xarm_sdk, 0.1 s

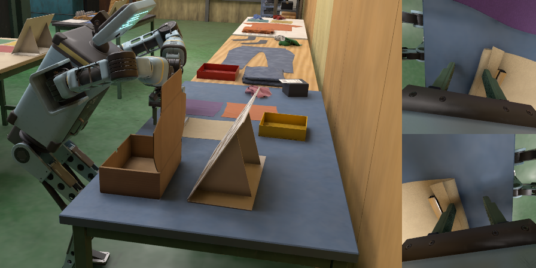R 438 -92 32, 0 0 -100, -100 2 0, 57. L 443 52 31, 0 1 -100, 100 -3 0, 57. Base. Camera 865 -1907 662, -14 93 -34, 99 16 3
right.set_servo_cartesian([438.3, -91.6, 31.7, 179.9, 0.1, -91.2])
right.set_gripper_position(440)
left.set_servo_cartesian([442.6, 51.8, 31.3, -179.8, -0.5, 88.4])
left.set_gripper_position(442)
base.move(0.0, 0.0, 0.0)

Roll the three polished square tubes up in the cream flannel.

right.set_servo_cartesian([444.3, -91.6, 30.7, 179.8, 0.1, -91.2])
left.set_servo_cartesian([447.6, 51.8, 30.3, -179.6, -0.5, 88.4])
left.set_gripper_position(443)
base.move(0.0, 0.2, 0.0)
